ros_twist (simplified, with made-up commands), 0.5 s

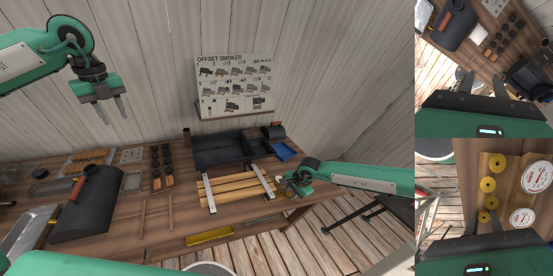R 505 -352 23, 0 1 -100, 88 47 1, 27. L 478 337 437, 0 0 -100, 76 -65 -1, 42. Base. Head 6 41. Camera 139 9 676, 75 8 -66, 10 -99 0

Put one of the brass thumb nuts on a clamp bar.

right_twist: {linear: {x: -0.030, y: 0.055, z: 0.157}, angular: {x: -0.02, y: 0.00, z: 0.50}}
right_gripper: {position: 0.000}
left_twist: {linear: {x: 0.000, y: 0.000, z: 0.000}, angular: {x: 0.00, y: 0.00, z: 0.00}}
left_gripper: {position: 0.042}
cmd_vel: {linear: {x: 0.000, y: 0.000}, angular: {z: 0.000}}
head: {pan: 0.00, tilt: 0.00}
